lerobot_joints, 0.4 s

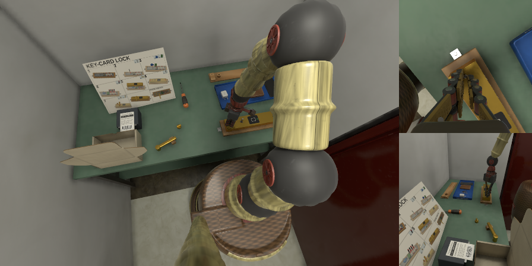R joints 9 6 45 111 1 18 -72, 421 -58 76, 0 1 -100, 88 -47 0, 7. Torso joints 322. Base. Camera 32 181 939, 38 -7 -92, -17 -99 0
{"j1.pos": 8.8, "j2.pos": 5.9, "j3.pos": 45.1, "j4.pos": 110.6, "j5.pos": 1.1, "j6.pos": 18.3, "j7.pos": -71.7, "grip.pos": 6, "t1.pos": 321.9, "forward.pos": 0.0, "left.pos": 0.0, "turn_left.pos": 0.0}

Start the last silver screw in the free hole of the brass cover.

{"j1.pos": 8.4, "j2.pos": 6.2, "j3.pos": 45.1, "j4.pos": 111.0, "j5.pos": 0.8, "j6.pos": 17.6, "j7.pos": -39.2, "grip.pos": 0, "t1.pos": 321.6, "forward.pos": 0.1, "left.pos": 0.0, "turn_left.pos": 0.0}
